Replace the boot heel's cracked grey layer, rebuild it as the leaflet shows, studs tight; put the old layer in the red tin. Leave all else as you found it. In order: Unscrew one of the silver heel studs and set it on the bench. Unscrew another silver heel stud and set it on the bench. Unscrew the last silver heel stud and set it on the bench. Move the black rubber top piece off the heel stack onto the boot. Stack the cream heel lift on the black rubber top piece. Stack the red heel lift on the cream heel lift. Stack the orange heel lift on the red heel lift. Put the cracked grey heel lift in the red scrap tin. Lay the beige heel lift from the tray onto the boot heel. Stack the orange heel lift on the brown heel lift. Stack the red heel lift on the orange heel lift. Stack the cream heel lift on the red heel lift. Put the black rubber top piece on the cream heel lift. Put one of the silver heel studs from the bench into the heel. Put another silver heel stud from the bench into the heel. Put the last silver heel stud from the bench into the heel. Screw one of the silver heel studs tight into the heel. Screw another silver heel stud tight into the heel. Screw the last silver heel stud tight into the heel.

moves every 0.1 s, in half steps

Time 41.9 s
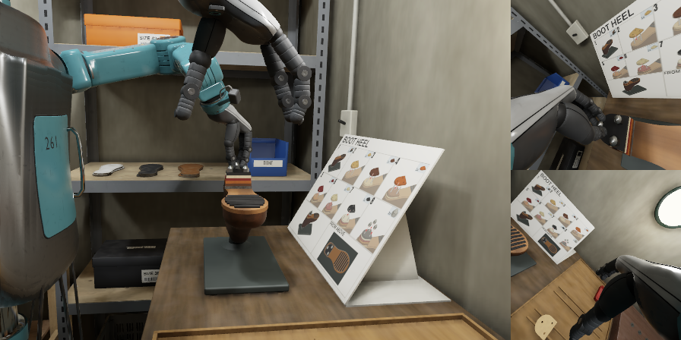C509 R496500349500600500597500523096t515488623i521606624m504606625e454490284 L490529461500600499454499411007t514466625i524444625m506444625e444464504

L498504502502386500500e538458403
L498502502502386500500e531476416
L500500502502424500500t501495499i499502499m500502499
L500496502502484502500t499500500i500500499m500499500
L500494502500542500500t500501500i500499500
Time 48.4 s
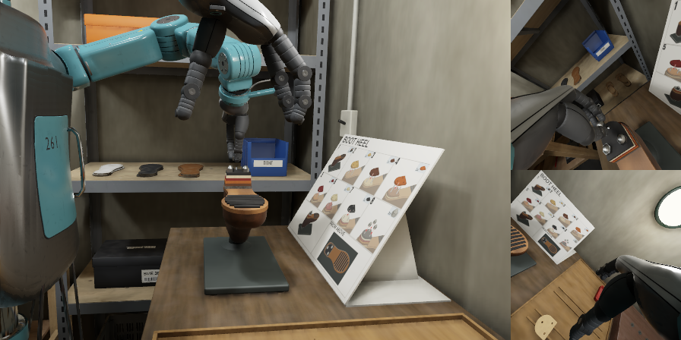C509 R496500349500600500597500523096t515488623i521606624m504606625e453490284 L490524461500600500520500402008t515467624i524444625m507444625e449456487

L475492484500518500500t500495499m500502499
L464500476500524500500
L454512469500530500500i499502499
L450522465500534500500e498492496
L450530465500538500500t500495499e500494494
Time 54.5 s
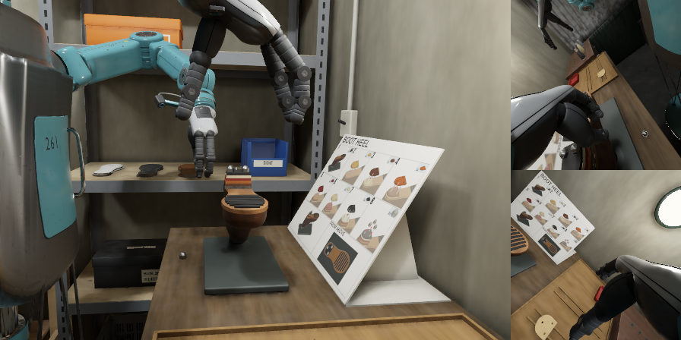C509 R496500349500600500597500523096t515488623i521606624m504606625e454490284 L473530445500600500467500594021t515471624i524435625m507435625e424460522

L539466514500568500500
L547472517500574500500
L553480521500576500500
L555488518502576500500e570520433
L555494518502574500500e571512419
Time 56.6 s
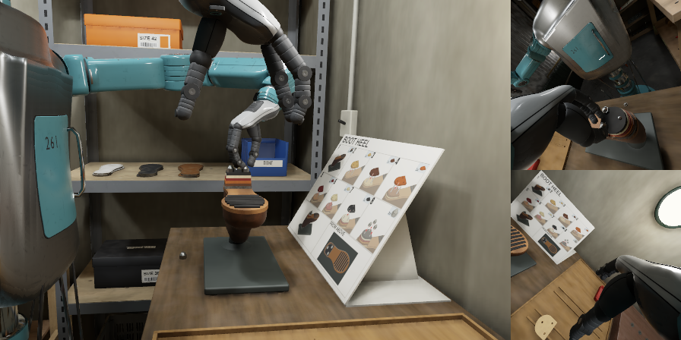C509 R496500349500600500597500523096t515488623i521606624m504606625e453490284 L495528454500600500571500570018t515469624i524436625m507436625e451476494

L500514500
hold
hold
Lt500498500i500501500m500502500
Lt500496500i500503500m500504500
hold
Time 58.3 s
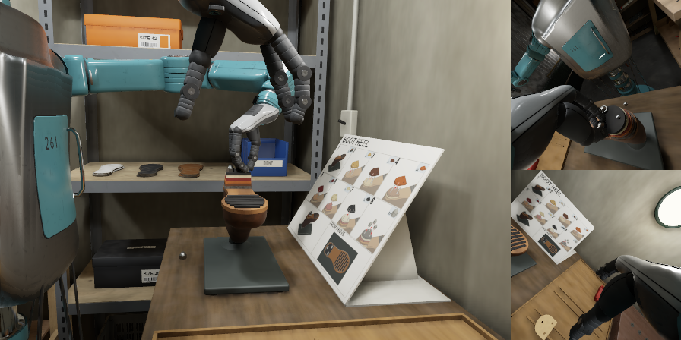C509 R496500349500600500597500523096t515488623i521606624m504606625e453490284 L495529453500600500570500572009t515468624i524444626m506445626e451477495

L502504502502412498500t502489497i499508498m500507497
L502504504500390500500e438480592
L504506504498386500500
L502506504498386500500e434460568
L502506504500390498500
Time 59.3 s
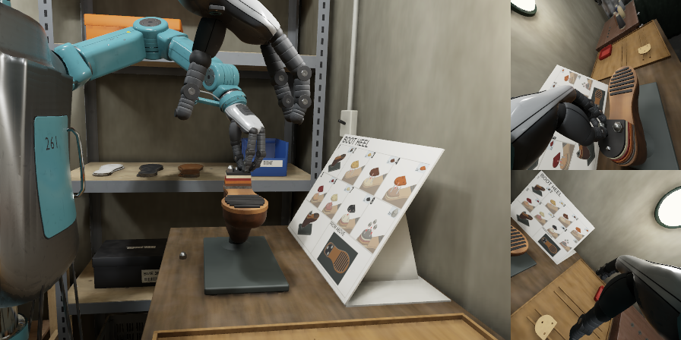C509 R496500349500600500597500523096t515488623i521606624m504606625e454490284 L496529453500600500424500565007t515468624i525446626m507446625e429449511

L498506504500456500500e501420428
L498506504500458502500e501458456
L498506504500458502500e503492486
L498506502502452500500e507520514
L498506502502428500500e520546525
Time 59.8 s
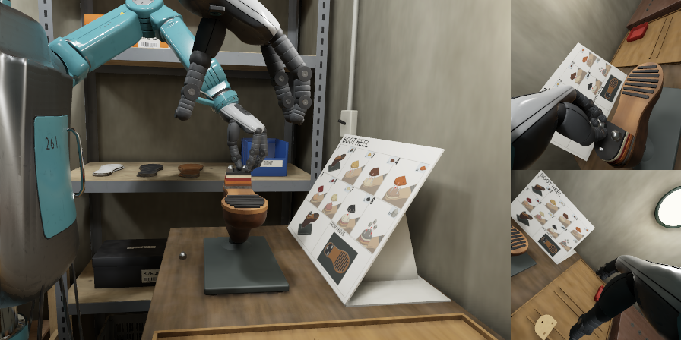C509 R496500349500600500597500523096t515488623i521606624m504606625e454490284 L496529454500600500405500530007t515468624i525446626m507445626e430439503

L498506502500404500500e537560516
L498506504500390500500e551542477
L498506502500386500500
L498504500500386500500
L498504500500386500500
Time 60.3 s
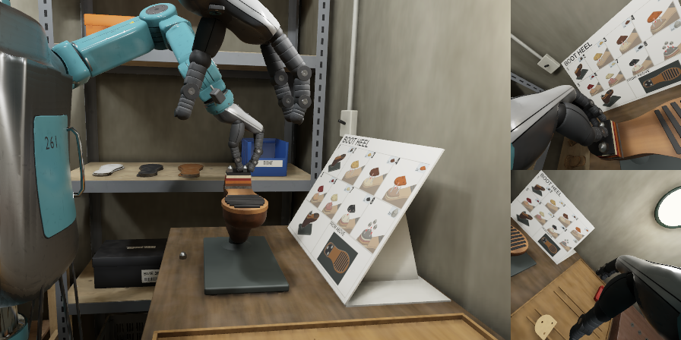C509 R496500349500600500597500523096t515488623i521606624m504606625e454490284 L496529454500600499421500439007t515468624i525446626m507446625e441448495

L500504500502386500500e554552440
L500504498502384500500
L500506500500384500500e538542437
L500504498500396500500t502491498i498504498m499504498
L498500498502448500500t501497499i499501499m500502499
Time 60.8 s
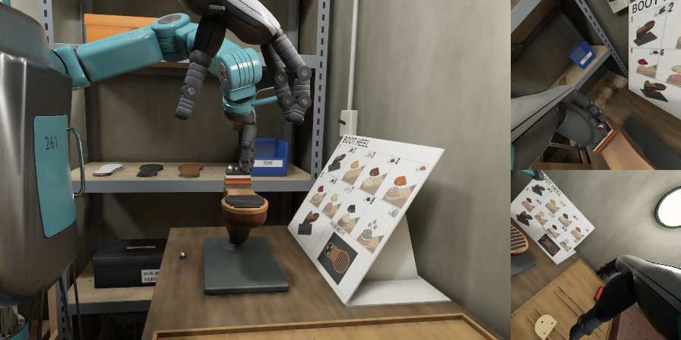C509 R496500349500600500597500523096t515488623i521606624m504606625e454490284 L496529454500600500510500400007t514468624i525447626m506445626e452458480

L500496500502508500500t501501500i500499500m500501500
L500496500500558500500t501502500i500499500m501500500
L502498500500588500500t500502500i500498500m500498500e475468544
L502498500500602500500t500503500i500497500m500497499
L502500500500606500500t500505500i500493500m500492500
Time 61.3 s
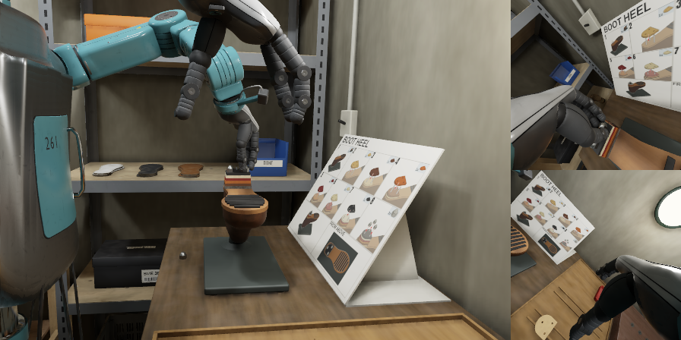C509 R496500349500600500597500523096t515488623i521606624m504606625e453490284 L496529454500600500469500405012t515470624i525443626m507444626e448453487

L502500500500606500500i500492500m500491500e459488577
L500500500500604500500t500501500i499494500m500494500
L498500500498604500500t500497500m500498500e449504581
L500500500498604502500t500496500
L500500502500602502500i500500499
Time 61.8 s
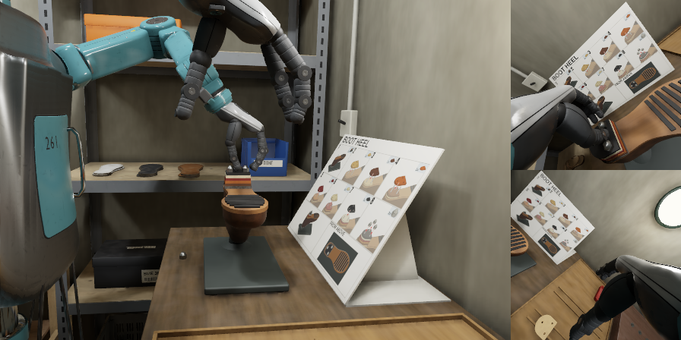C509 R496500349500600500597500523096t515488623i521606624m504606625e453490284 L496528454500600500404500472022t516472624i524435626m507435625e436453508

L500502502500598500500e456520559
L500502502498588500500
L502500500498576500500
L504500500498570500500
L504500500498570500500e498564528
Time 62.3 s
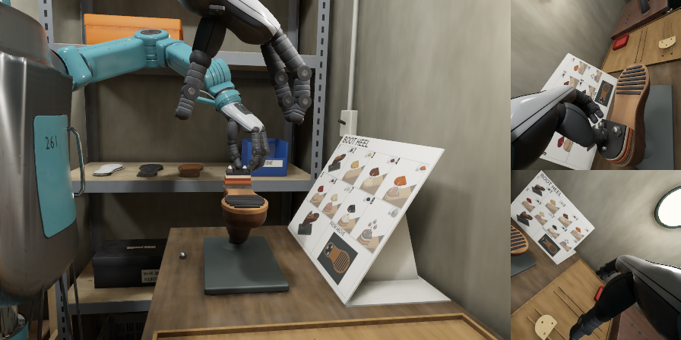C509 R496500349500600500597500523096t515488623i521606624m504606625e453490284 L496528454500600501414500551020t515471624i524436625m507435625e429458518

Re500498500 L502500500500572500500e508592526
L500502502500576500500e517596511
L500502502500588500500e531580488
L498502500502598500500
L500502498502604500500
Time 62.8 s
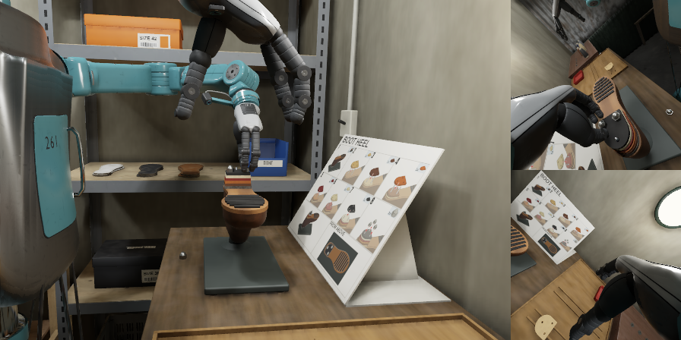C509 R496500349500600500597500523096t515488623i521606624m504606625e453490283 L496529454500600500478500598020t515470624i524436625m507435625e435479518

L500500498500606500500
L500500500500608500500
L500500500502602500500t500497500i500501501m500503500e560492410
L500504498502578500500t500495500i500503501m500505500
L500506500504550500500t500495500i500504500m500505500
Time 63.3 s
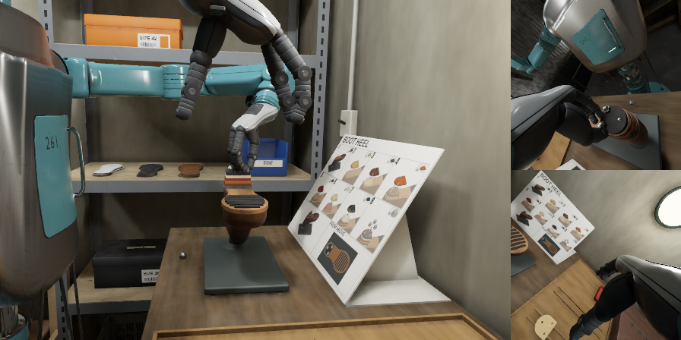C509 R496500349500600500597500523096t515488623i521606624m504606625e453490284 L496529453500600498562501578016t515468624i524436626m507438625e450482498

L500506502504526500500t500501500i500507500m500505500
Lt500501500i500506500m500505500
Li500506500m500506500
Li500508499m500506500
L502504504504492498500t500497499m500501499
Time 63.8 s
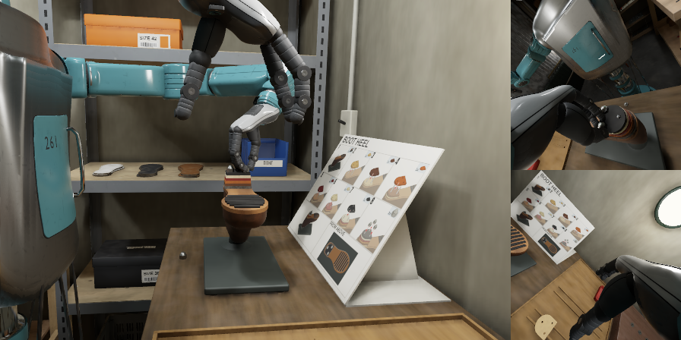C509 R496500349500600500597500523096t515488623i521606624m504606625e453490283 L495529453499600499571501570011t515470625i525443626m507445626e452482495

L502504504504454498500t500493498i499504498m499502498e477494546
L502506504504412498500t501489497i498504498m499503497
L502504504502390500500t502487497i498505498m499506498e436492596
L504504504500384500500m500506497
L502504502500384500500e427474579
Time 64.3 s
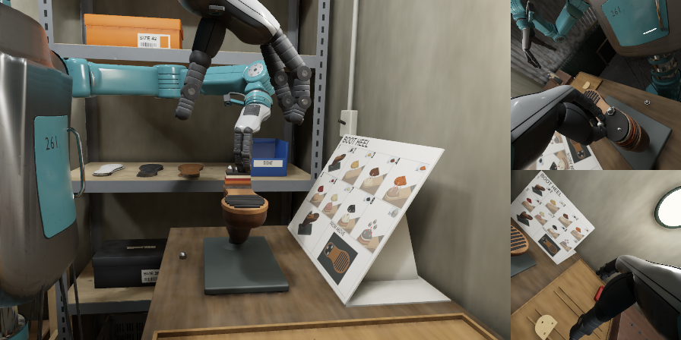C509 R496500349500600500597500523096t515488623i521606624m504606625e453490284 L496529454500600501516499599007t514467624i524444626m506444626e440480513

L502504502500386498500t502490497e436452558
L500504502500400498500
L500504502498414498500e469446518
L500506502498422500500
L498506502500424500500e492462497
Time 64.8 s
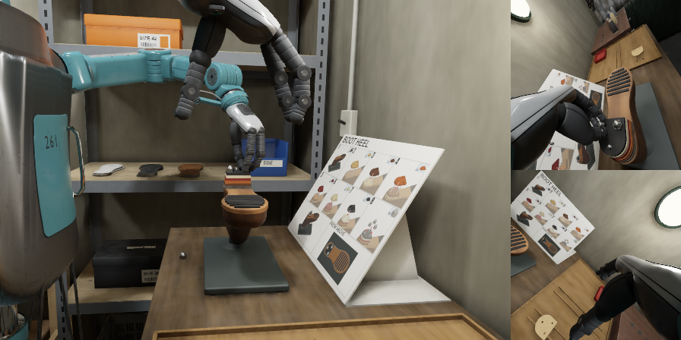C509 R496500349500600500597500523096t515488623i521606624m504606625e453489283 L496529454500600501433500574007t515467624i525445626m507445625e429467521

L498506502500424500500e502484494
L500506502500422500500
L500504502500410498500
L500504502500398498500
L500504502500390498500
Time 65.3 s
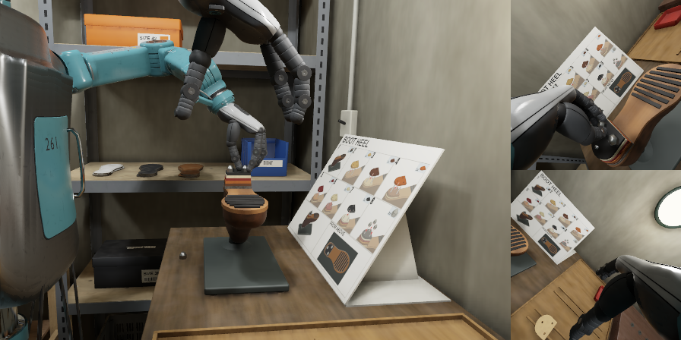C509 R496499349500600500597500523096t515488623i521606624m504606625e454490284 L496529454500600500400500498007t515467624i525445626m507445625e434464515

L500504502502386500500e563484420
L500504500502386500500
L500504500502386498500e556498410
L500504500502386498500
L500504500502386500500e541508415
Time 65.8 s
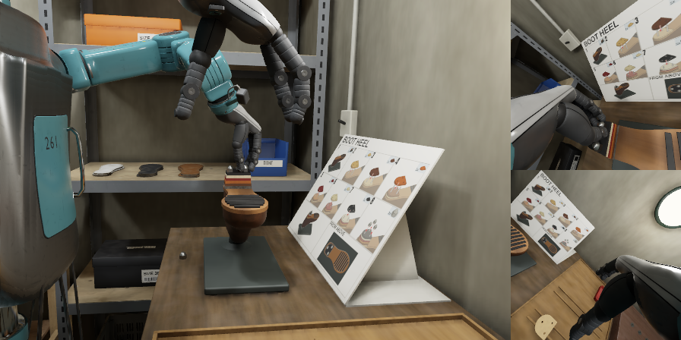C509 R496500349500600500597500523096t515488623i521606624m504606625e453490284 L496529454500600499450499413008t515468624i524445626m507445625e449463494

L500504500502386500500e531494414
L500502500502392498500t502491497i498504498m499504498e521488422
L498498500502440498500t501497499i499501499m500502499e507482453
L498496502502502498500t501501500i500499500m500501499
L498494502502554498500t501502501i500498501m500501500
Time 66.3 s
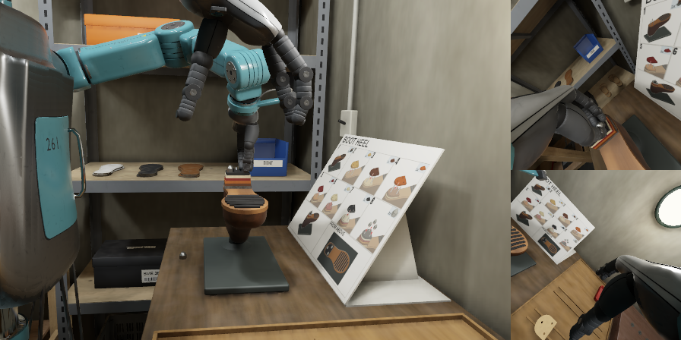C509 R496500349500600500597500523096t515488623i521606624m504606625e454490284 L496529454500600499510499401009t514467624i525444626m506443625e453460480

L498494502502586498500t501503500i500497500m500500499
L502496502502602500500t501503500i499497500m500498500e470470556
L502500502500604500500t500505500i499494500m501494500
L502500500500604500500t500503500i499493500m500493501e459484575
L500500500500604500500t500501500
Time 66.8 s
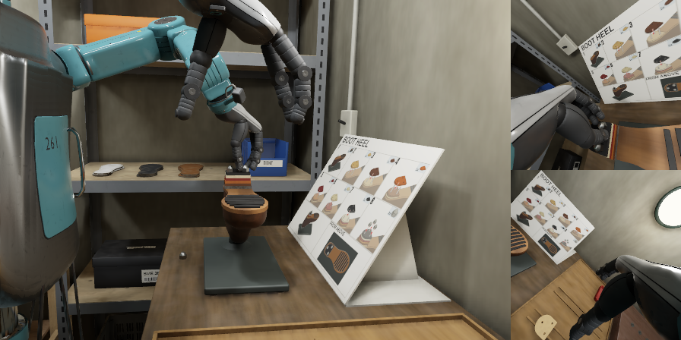C509 R496500349500600500597500523096t515488623i521606624m504606625e453490284 L496528454500600500430500429020t515473624i524438626m507438625e445454496

L500500500500604500500t501498500i500498499e447504586
L500502500498606500500
L500500500498606500500e443516576
L500500502498602500500t500499500
L500500502500592500500
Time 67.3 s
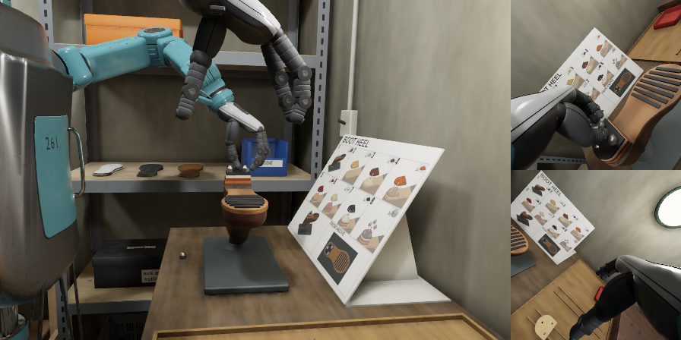C509 R496500349500600500597500523096t515488623i521606624m504606625e453490284 L496528454500600501402500518020t516470624i524436625m506436625e431458515

L500502502500578500500
L502500500498570500500
L504498500498570500500e499546518
Re500500500 L502500500500572500500e509576515
L500502500500576500500e518590507
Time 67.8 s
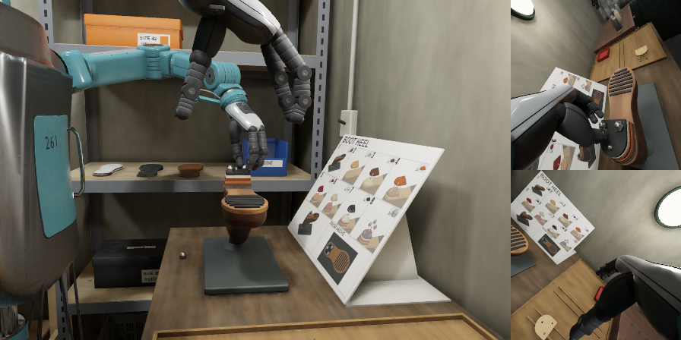C509 R496500349500600500597500523096t515488623i521606624m504606625e453490284 L496528454500600500435500576020t515471624i524436625m506436625e429468521

L500502500500588500500e531588488
L500500500500600500500
L500502500500604500500
L500500500502606500500
L500500498502606500500
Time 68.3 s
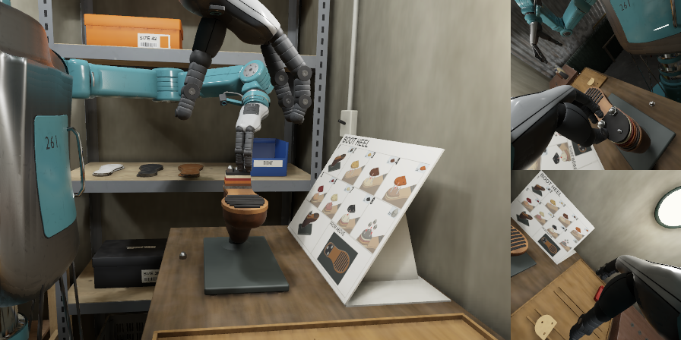C509 R496500349500600500597500523096t515488623i521606624m504606625e453490284 L496528454500600500517500599020t515471624i524436625m506436625e442483511

L500502498502602500500t500497500i500501500m500503500e560490410
L500504498502578500500t500495500i500504500m500505500
L500504500502552500500m500505500
L500506502504526500500t500501500i500504501m500506500
Lt500501500i500504501m500506500
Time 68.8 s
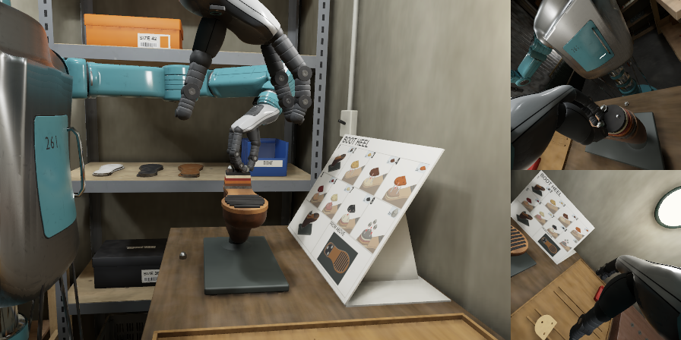C509 R496500349500600500597500523096t515488623i521606624m504606625e453490284 L495529454500600498570501572013t515468625i524439625m506440626e452483495

Li500505500m500506500
Li500507500m500506500
L502504502502492498500i500507499m500500499
L502504504502454498500t500496499i499502499m500502499e475496548
L502504504502412500500t500492498i499502498m500504498
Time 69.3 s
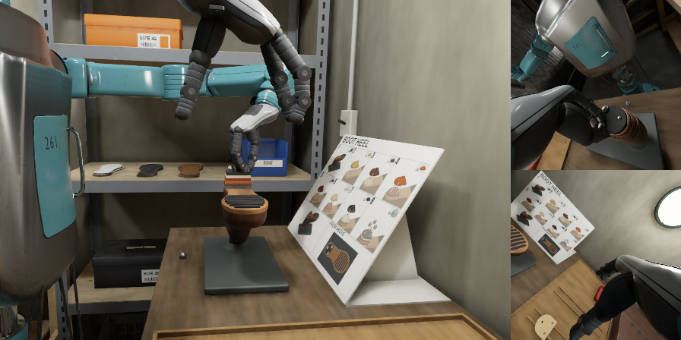C509 R496500349500600500597500523096t515488623i521606624m504606625e453490284 L495529453500600499561500579010t515470625i525445626m507445626e450483499

L502504504502390500500t501488497i498504498m499506497
L502504504502384500500t502488497i498506498m499507497e430488591
L502504504500384500500m499507497
L502504504500386500500e438456558
L502504504500398498500
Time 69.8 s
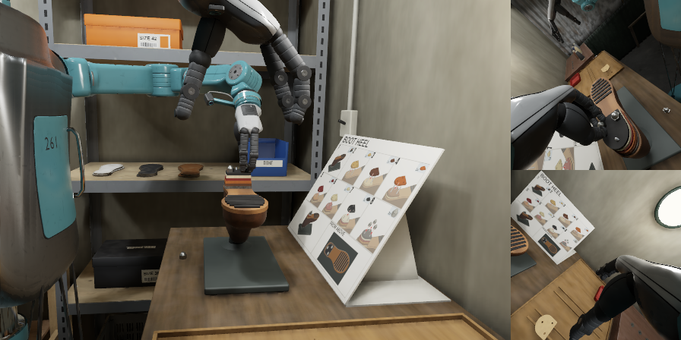C509 R496500349500600500597500523096t515488623i521606624m504606625e453490284 L496529453500600501465499594007t515467624i524444626m506445626e433478519

L500504504498412498500
L500504502498420498500e480454507
L500504502500422500500e494470500
Re502502502 L498504502500422500500e504504498
L498504502500416500500e517526491
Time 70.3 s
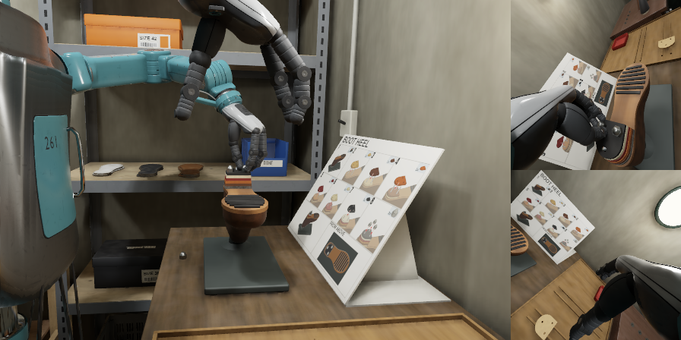C509 R496500349500600500597500523096t515488623i521606624m504606625e453490284 L496529454500600500411499545007t515467624i524444626m506446626e429470521

L500504502500406500500
L500504502500396498500
L498504502500388498500
L498504500500386500500e565486420
L500504500502386500500e562482412
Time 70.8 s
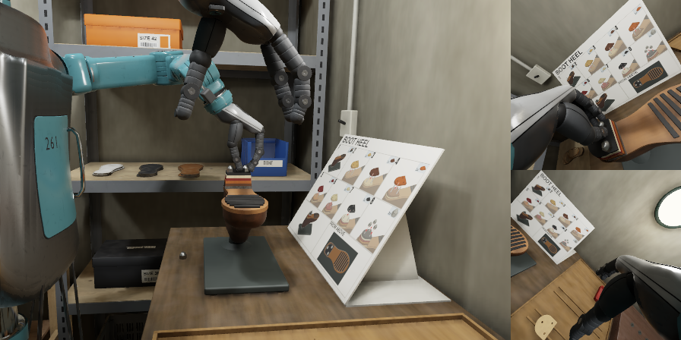C509 R496500349500600500597500523096t515488623i521606624m504606625e454490284 L496529454499600499411499454007t515468624i524444626m506446625e442470509

L498504500502386500500e556472402
L498504500502386500500e541456397
L500504500502386500500e536468401
L500504500502386500500e528482410
L498502500502400500500t502492498i499504499m500504499e517484427
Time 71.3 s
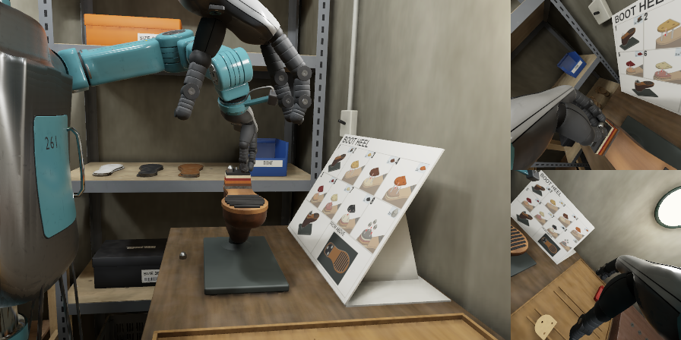C509 R496500349500600500597500523096t515488623i521606624m504606625e453490284 L496529454500600499494499400007t514468624i524445626m506445626e453463485

L498498500502454500500t501498500i499501500m500502500
L500496500502514498500t501501500i500499500m500500499
L502496502500562498500t500502500i500498500m500499499e484470525
L502498502500590498500t500502500i500498500m500498500
L502498500500602500500t499502500i500497500m500498500
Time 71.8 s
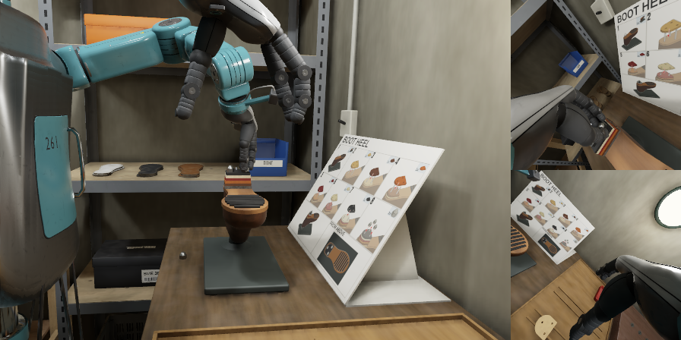C509 R496499349500600500597500523096t515488623i521606624m504606625e454490284 L496529454500600500486500401011t515470625i524443626m506444625e450457486

L502500500500606500500t500505500i500493500m500493500
L502500500500606500500t500503499m500492499e457486577
L500500500500604500500t500500499m500494500
L498498500500604500500t500497500
L498500500498604500500e443512580
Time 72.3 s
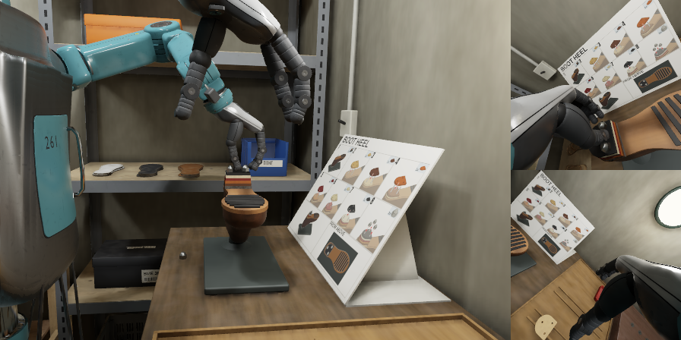C509 R496500349500600500597500523096t515488623i521606624m504606625e453490284 L496528454500600501406500465021t515472624i524436626m506436625e439456506

L500502500498604502500
L500500500498602500500
L500500502498590500500
L502500502498578500500e481516523
L504500502498572500500
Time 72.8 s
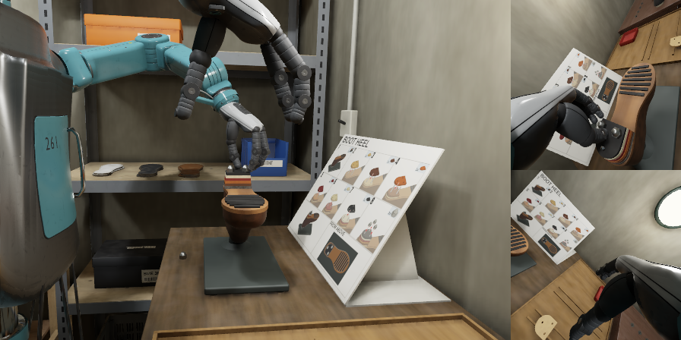C509 R496499349500600500597500523096t515488623i521606624m504606625e454490284 L495528454500600500413500548020t515470625i524436626m506436625e429460519

L504500500500572500500e503550516
L502500500500572500500e511576513
L500502500500578500500e524588500
L500502502500592500500
L500502500500602500500
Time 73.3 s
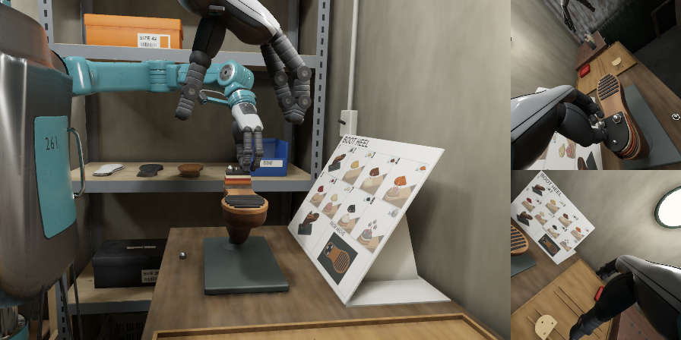C509 R496500349500600500597500523096t515488623i521606624m504606625e454490284 L496528454500600500457500590020t515470625i524436626m506436625e433478520

L500500498500606500500
L498500498502606500500
L500500498502606500500e564504412
L500502500502596500500t500495500i500506500m500505500e556488412
L500504500502570500500t500494500i500507500
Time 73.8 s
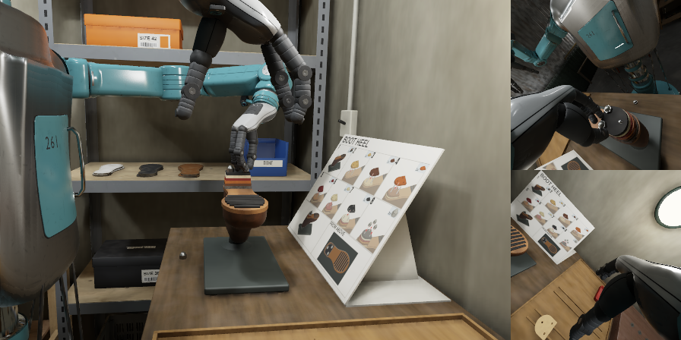C509 R496500349500600500597500523096t515488623i521606624m504606625e453490284 L496529454500600499556501583018t515470625i524437626m506437626e449482501

L500506500502542500500i500507500m500505500
L500504500504520500500t500500499i500508500m500505500
Lt500500499i500503499m500505500
Lm500506500
Lm500506500
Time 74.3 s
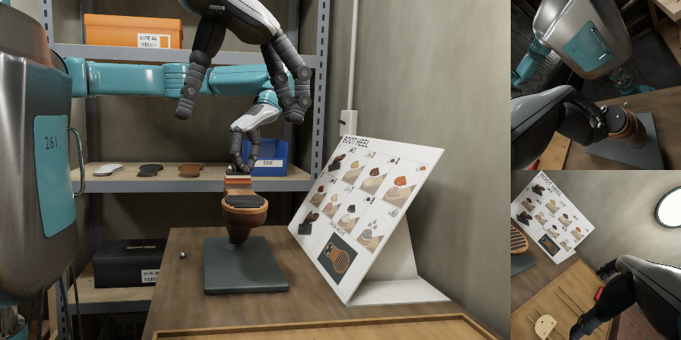C509 R496500349500600500597500523096t515488623i521606624m504606625e453490284 L495529453499600499571501571010t515469625i525444626m506444626e452482495

L502504502502482498500t500497499i499505499m500501499
L502504504502440498500t500493499i499507499m500502498e472498558
L502504504502404500500t500488497i498508498m500503497
L502504504500388500500t501488497m500505497e432492597
L502504502500384500500t503490497
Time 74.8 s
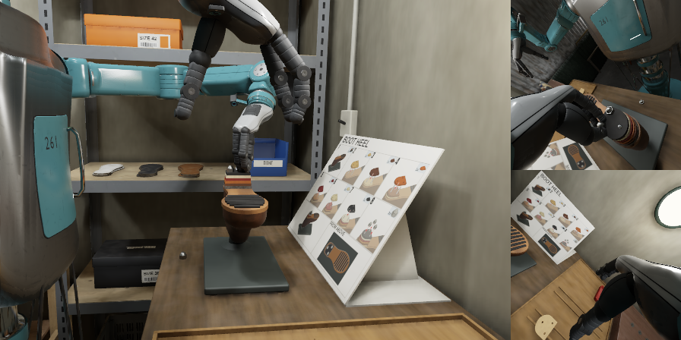C509 R496500349500600500597500523096t515488623i521606624m504606625e453490284 L495529453500600500520500598007t514467624i524446626m506444626e442481510

L504504502500384500500m499506497e434470568
L504504504500390498500e441448550
L502504504500404498500
L502504504498416498500
L500504504498420498500
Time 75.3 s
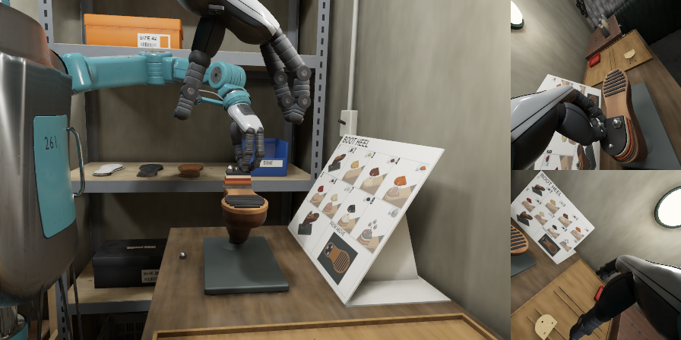C509 R496500349500600500597500523096t515488623i521606624m504606625e453490284 L496529453500600501440499580007t515467624i524446626m506445625e430469521

L500504504500422500500e494474498
L500504502500424500500
L500504504500418500500
L500504504500404498500
L500504502502392498500
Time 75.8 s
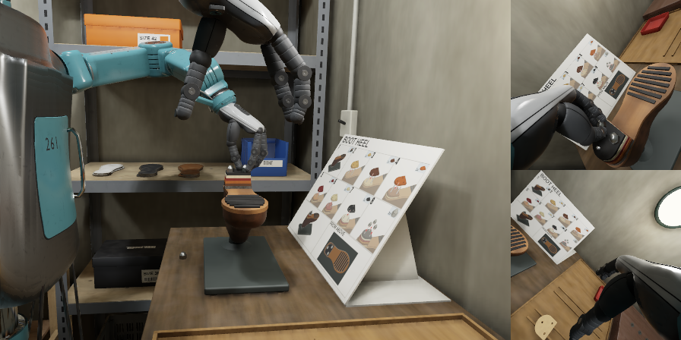C509 R496500349500600500597500523096t515488623i521606624m504606625e454490284 L496529454499600500401500510007t515467624i524446626m506445625e433464517

L500504502502388500500e559480428
L500504502500386500500
L498502502502386498500
L498502502502386500500e554508412
L498504500502386500500e546502409
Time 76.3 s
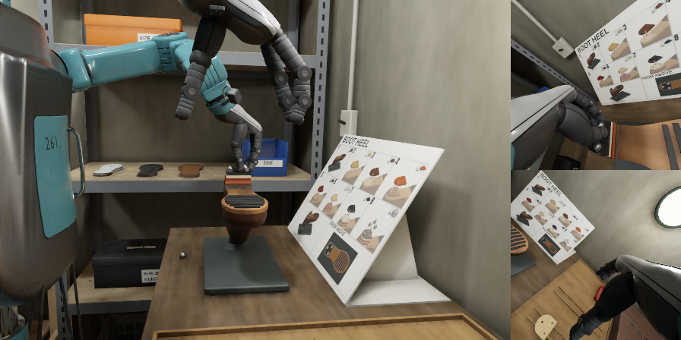C509 R496500349500600500597500523096t515488623i521606624m504606625e454490284 L496529454500600499440499420007t515468624i524446626m506446625e447463497

L498504500502384500500e536500413
L498502500502386500500e529496416
L498500500502410500500t501494498i499504498m500502499e516490435
L498496500502466500500t501499500i499500500m500502500
L496494502502522500500t502502500i500498500m500501499e492478503
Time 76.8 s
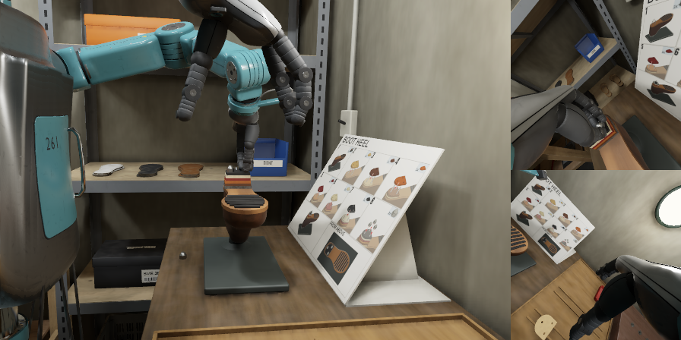C509 R496500349500600500597500523096t515488623i521606624m504606625e454490284 L496529454500600499514500401007t513467624i525446626m505443625e453461480

L496494502502568500500t502503500i500497500m500501499
L500496502500594498500t501502500i500497500m500499499
L502500500500604500500t500502500i499497500m500497500e466472564
L502500500500604500500t500504500i499493500m500493500
L500500500500604500500i499493500
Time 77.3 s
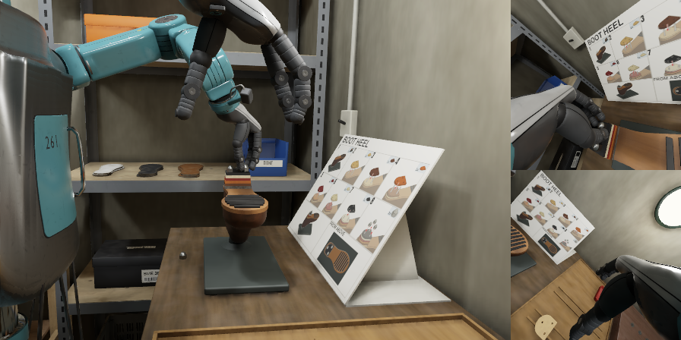C509 R496500349500600500597500523096t515488623i521606624m504606625e453490284 L496528454500600500438500421016t515472624i524441626m505441625e446454493

L500500500500604500500t500501501m501495501e450500587
L500500500498606500500t500498501i500498500
L500500500498606500500t500497500e443514580
L500500502500604500500
L500500502500598500500
